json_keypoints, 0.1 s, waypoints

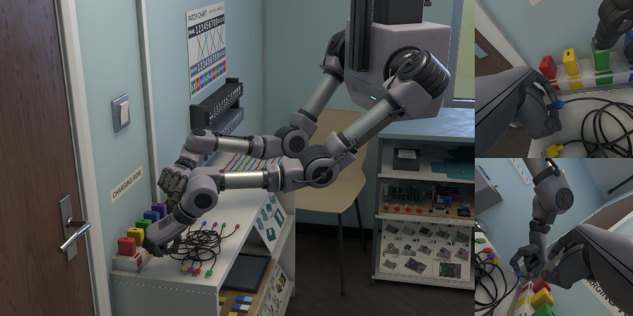R 667 31 136, 53 56 -64, 8 72 69, 6, tips 21 28 125, 22 65 125, 5 34 76, -11 32 67, -26 33 61. L 709 121 34, 2 -18 -98, -100 6 -3, 4, tips 15 -33 108, 22 -58 110, 5 -45 63, -12 -43 56, -28 -40 51. Base. Camera 841 1479 785, -23 -91 -34, -97 25 -3
{"right": {"points": [603.9, -35.2, 212.7, 666.2, 21.9, 126.5, 668.3, 41.0, 144.7], "thumb": [20.6, 27.9, 124.6], "index": [22.0, 64.8, 125.3], "middle": [5.0, 33.9, 76.3], "ring": [-10.6, 32.3, 67.1], "little": [-26.0, 32.7, 60.7]}, "left": {"points": [707.3, 143.3, 151.9, 697.6, 122.2, 33.6, 721.2, 120.7, 34.3], "thumb": [14.8, -32.7, 108.0], "index": [21.8, -57.9, 110.0], "middle": [5.0, -45.0, 62.7], "ring": [-11.8, -42.6, 55.7], "little": [-27.8, -40.2, 51.0]}, "base": [0.0, 0.0, 0.000]}

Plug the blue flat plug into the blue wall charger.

{"right": {"points": [603.7, -34.8, 212.7, 666.1, 21.8, 126.2, 668.3, 41.0, 144.4], "thumb": [20.7, 27.8, 124.6], "index": [22.4, 64.7, 125.3], "middle": [5.0, 33.7, 76.7], "ring": [-10.1, 31.7, 67.9], "little": [-26.0, 31.8, 61.5]}, "left": {"points": [701.5, 146.6, 160.7, 694.3, 102.8, 48.8, 714.4, 104.1, 48.8], "thumb": [16.2, -39.4, 105.6], "index": [20.9, -51.9, 106.3], "middle": [5.0, -45.1, 62.6], "ring": [-11.6, -42.4, 56.0], "little": [-27.4, -39.8, 51.1]}, "base": [-0.2, 0.1, 0.000]}
